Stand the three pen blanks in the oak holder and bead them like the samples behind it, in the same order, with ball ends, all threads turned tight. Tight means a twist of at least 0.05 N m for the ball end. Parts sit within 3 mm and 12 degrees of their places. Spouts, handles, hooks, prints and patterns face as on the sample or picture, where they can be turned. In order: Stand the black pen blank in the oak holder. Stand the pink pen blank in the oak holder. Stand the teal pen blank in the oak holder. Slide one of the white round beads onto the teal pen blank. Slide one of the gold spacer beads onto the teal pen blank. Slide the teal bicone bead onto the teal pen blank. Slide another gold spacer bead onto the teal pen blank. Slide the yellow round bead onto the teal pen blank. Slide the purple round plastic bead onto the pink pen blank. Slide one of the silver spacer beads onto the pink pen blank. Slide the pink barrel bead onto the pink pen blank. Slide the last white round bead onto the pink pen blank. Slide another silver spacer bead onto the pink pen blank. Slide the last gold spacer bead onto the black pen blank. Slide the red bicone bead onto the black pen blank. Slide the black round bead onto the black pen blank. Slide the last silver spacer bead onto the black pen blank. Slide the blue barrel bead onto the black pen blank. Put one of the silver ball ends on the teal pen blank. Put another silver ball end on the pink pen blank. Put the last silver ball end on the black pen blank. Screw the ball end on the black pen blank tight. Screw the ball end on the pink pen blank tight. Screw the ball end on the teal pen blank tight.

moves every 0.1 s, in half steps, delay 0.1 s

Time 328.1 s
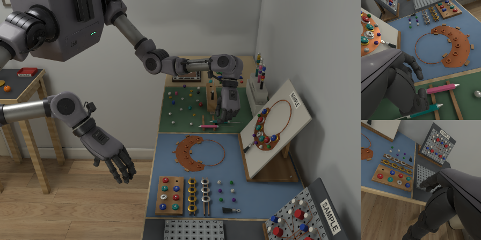C534 R452656424500600500592500461096t515488623i526605624m505606625r484606622l460602603e346611429 L539681522469594511483483597009t515471608i522437609m505457574r489460566l473462559e478635568

hold
hold
hold
L499510502
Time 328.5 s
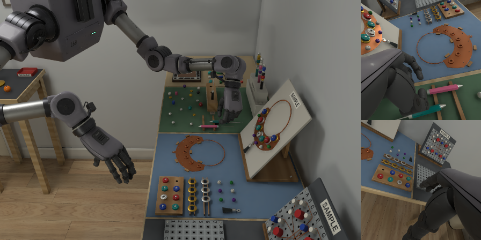C534 R452656425500600500592500461096t515488623i526605624m505606625r484606622l460602603e346611429 L540681522468594511482482597009t515471608i522437609m505457574r489460566l473462559e479633568

L496522505
L495532506
L495538506
L493534505
